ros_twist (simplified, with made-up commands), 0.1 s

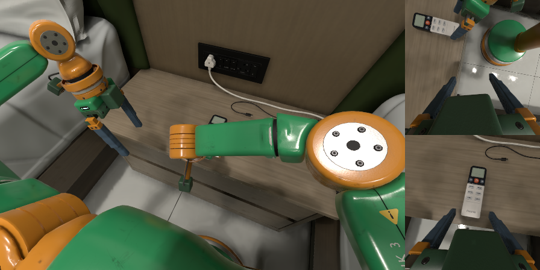R 364 128 54, 49 6 -87, 7 -100 -3, 80. L 281 288 134, -1 -25 -97, -96 -27 8, 80. Camera 119 30 493, 53 22 -82, 39 -92 0

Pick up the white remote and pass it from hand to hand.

right_twist: {linear: {x: 0.019, y: 0.002, z: -0.020}, angular: {x: 0.00, y: 0.00, z: 0.00}}
right_gripper: {position: 0.080}
left_twist: {linear: {x: 0.000, y: 0.000, z: 0.000}, angular: {x: 0.00, y: 0.00, z: 0.00}}
left_gripper: {position: 0.080}
